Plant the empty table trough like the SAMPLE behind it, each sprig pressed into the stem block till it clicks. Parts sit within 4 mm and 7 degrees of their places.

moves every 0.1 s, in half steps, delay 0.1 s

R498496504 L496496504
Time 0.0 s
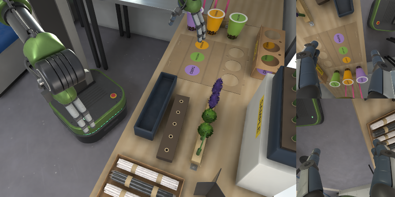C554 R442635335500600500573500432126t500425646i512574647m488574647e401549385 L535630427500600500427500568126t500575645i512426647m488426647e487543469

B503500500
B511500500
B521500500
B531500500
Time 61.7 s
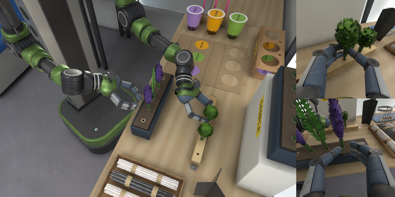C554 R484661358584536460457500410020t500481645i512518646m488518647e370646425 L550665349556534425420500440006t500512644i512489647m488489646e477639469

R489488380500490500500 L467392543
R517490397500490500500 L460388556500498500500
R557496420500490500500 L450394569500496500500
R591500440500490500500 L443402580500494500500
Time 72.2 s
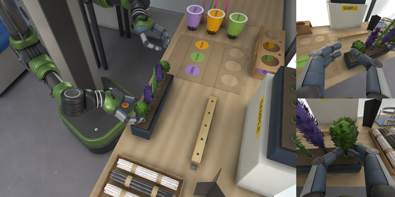C554 R491665349588536469467500406006t500488644i512511646m488511646e380646415 L511643420564537433428500431020t500519645i512482647m488482647e422637523

R498526502
R498524502
R496524502
R496524502t500527485m500479490
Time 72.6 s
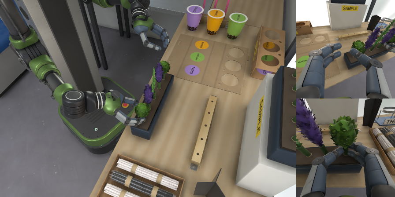C554 R491666349588535469467499406006t500488644i512511646m488511646e380646415 L511643420564537433428500431020t500519645i512482647m488482647e422637523

hold
hold
R498510502
R498500502t500521490i500484493m500484493
R498498502t500507497i500494498m500494498
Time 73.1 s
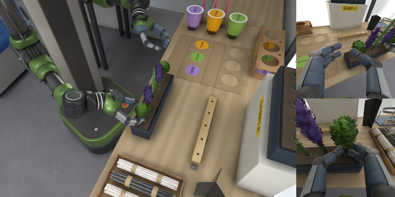C554 R491665349588535469467499406006t500489644i512511646m488511646e380646415 L511643420564537433428500431020t500519645i512482647m488482647e422637523

R496496502t500499500i500501500m500501500
R487496505t500498500i500502500m500502500
R477494508t500497500i500503500m500503500
R456488515t500497500i500503500m500503500
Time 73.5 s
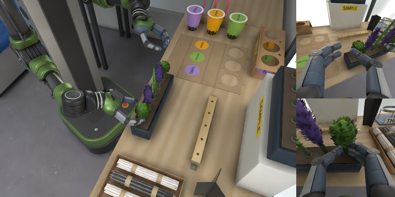C554 R489665350588536469467500406012t500485644i512514646m488514646e379647416 L511643420564537433428500431020t500519645i512482647m488482647e422638523

R435478523m500503500
R412466529t500498500i500503500m500503500
R398454531t500498500i500503500m500503500
R396446527t500498501
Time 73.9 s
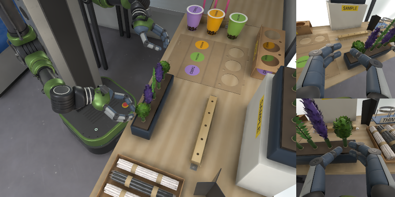C554 R477661353588536469467500406017t500483645i512517647m488517646e373646424 L511643420564537433428500431020t500519645i512482647m488482647e422637523

R407444522t500498501
R428450514
R449462510
R471478507
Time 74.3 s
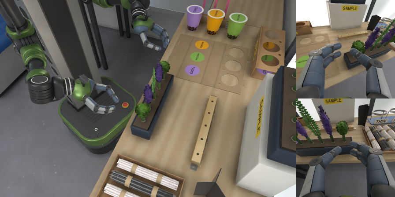C554 R464653356588536469467500406020t500481645i512518647m488518646e370645433 L511643420564537433428500431020t500519645i512482647m488482647e422637523

hold
hold
R498498500
hold
